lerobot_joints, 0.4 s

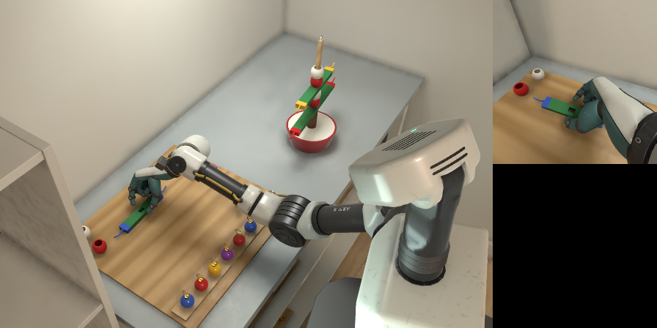R joints 49 13 66 33 -67 15, 705 -257 40, 10 52 -85, 98 -19 0, 25, tips 15 19 124, 15 74 126, 6 44 74, -10 40 66, -21 39 59. Torso joints 247. Base. Camera 121 476 1074, 25 -67 -70, -94 -35 0
{"j1.pos": 49.2, "j2.pos": 13.1, "j3.pos": 65.9, "j4.pos": 33.2, "j5.pos": -66.9, "j6.pos": 15.3, "grip.pos": 26, "thumb_x.pos": 15.3, "thumb_y.pos": 19.0, "thumb_z.pos": 124.3, "index_x.pos": 15.3, "index_y.pos": 74.3, "index_z.pos": 125.6, "middle_x.pos": 6.3, "middle_y.pos": 43.7, "middle_z.pos": 73.8, "ring_x.pos": -9.8, "ring_y.pos": 40.4, "ring_z.pos": 65.8, "little_x.pos": -20.7, "little_y.pos": 39.1, "little_z.pos": 59.5, "t1.pos": 247.4, "forward.pos": 0.0, "left.pos": 0.0, "turn_left.pos": 0.0}

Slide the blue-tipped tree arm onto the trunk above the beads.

{"j1.pos": 48.7, "j2.pos": 12.7, "j3.pos": 63.4, "j4.pos": 33.6, "j5.pos": -64.1, "j6.pos": 13.8, "grip.pos": 27, "thumb_x.pos": 15.3, "thumb_y.pos": 18.4, "thumb_z.pos": 124.3, "index_x.pos": 15.1, "index_y.pos": 75.0, "index_z.pos": 125.6, "middle_x.pos": 6.3, "middle_y.pos": 43.8, "middle_z.pos": 73.3, "ring_x.pos": -9.9, "ring_y.pos": 40.4, "ring_z.pos": 65.8, "little_x.pos": -21.3, "little_y.pos": 39.2, "little_z.pos": 59.6, "t1.pos": 247.4, "forward.pos": -0.1, "left.pos": -0.2, "turn_left.pos": 0.0}
